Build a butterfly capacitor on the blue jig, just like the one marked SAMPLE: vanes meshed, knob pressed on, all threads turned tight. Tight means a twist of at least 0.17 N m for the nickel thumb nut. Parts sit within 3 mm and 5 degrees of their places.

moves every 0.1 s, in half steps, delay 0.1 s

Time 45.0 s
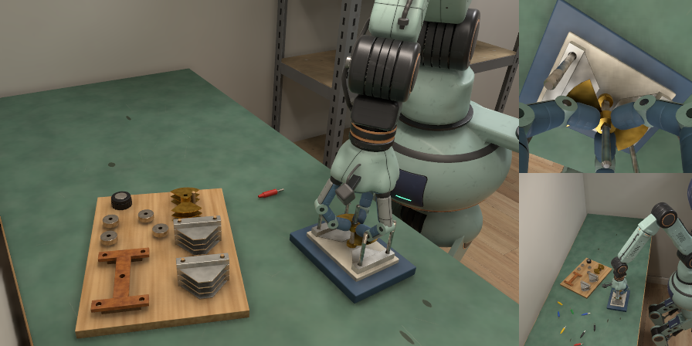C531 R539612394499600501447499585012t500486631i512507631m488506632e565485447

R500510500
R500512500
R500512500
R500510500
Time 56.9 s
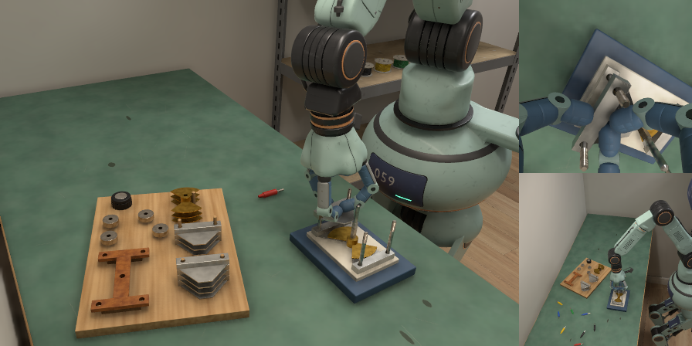C531 R533611402516599502552493415010t500481633i510507630m496506632e560486450

R498510500
R498510500
R500512500
R500512500
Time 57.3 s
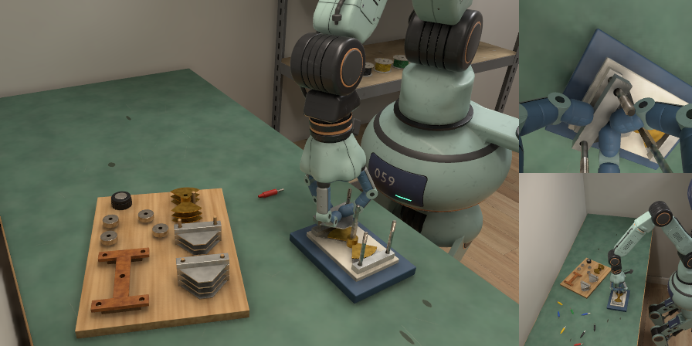C531 R533613402516599502552493415010t500481633i510507630m496506632e559487449

R500510500
R500510500
R500512500
R498512500
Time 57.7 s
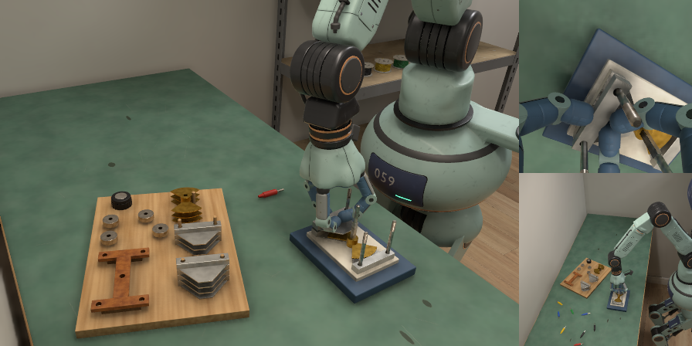C531 R533616402516599502552493415010t500481633i510507630m496506632e558488448

R498508500
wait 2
Rt500503498i500498500m501496498
R500500500t500501500i500499500m500499500
R500498500t500498500i501501500m499501500
R500496500t500496500i503502500m497502500
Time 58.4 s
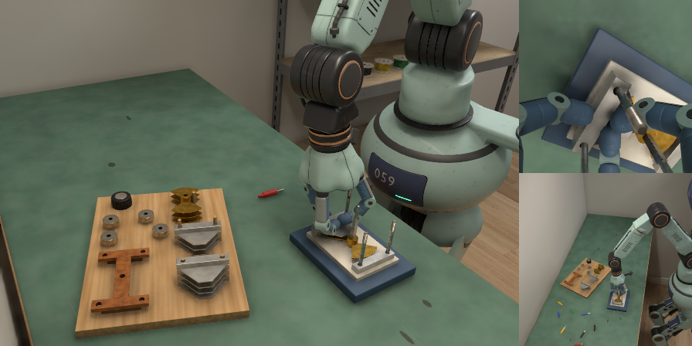C531 R533617402516599502552493415011t500480633i510507630m496507632e557489447

R500482500t500493500i507504501m491504500
R500462500t500493500i508504502m482507500
R500438500t500498500i507503502m486505501
R500424500t500502500i505502502m491502501
